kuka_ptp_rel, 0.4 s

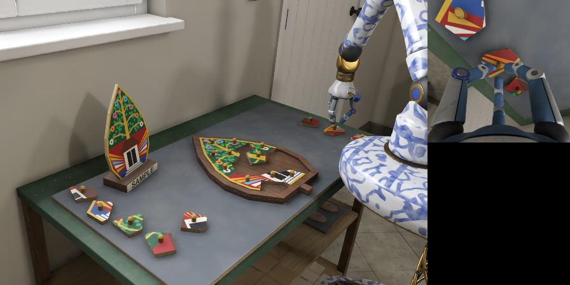R joints 37 38 -2 110 2 32 -67, 400 -272 66, -1 0 -100, 89 45 -1, 23, tips 0 -19 147, 17 10 146, -16 9 147. Torso joints 508. Base. Camera -149 1094 653, 56 -69 -45, -75 -65 6

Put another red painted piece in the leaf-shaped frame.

PTP_REL {A1 0.22, A2 1.91, A3 0.12, A4 -0.25, A5 0.01, A6 -1.65, A7 -0.13}
GRIP(23.0)
